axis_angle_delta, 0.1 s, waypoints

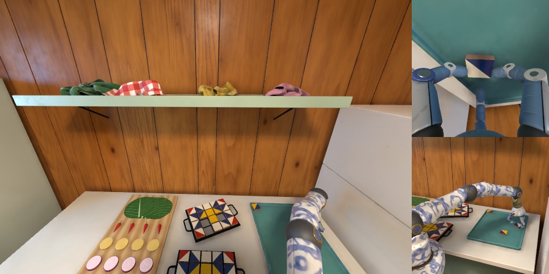R 656 -387 20, 21 -14 -97, 81 57 9, 46, tips 0 -33 134, 26 16 133, -26 15 132. Base. Camera 33 154 769, 93 3 -35, 4 -100 0

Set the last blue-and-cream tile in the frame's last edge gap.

position: 0.0 0.0 0.3; rotation: 0.46 -0.40 0.79 0.5; gripper: 4.3; thumb: 0.0 0.2 0.1; index: -0.3 -0.3 -0.2; middle: 0.2 -0.1 -0.1
base: 0.0 0.0 0.0
